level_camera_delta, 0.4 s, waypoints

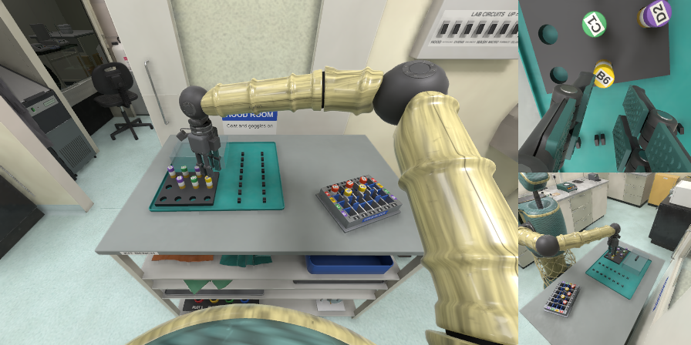R -169 444 523, 0 100 0, 42 0 91, 29. Head 11 42. Camera 554, 0 66 75, 100 0 0

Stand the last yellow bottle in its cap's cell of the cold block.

R481513503500500500500 E500500
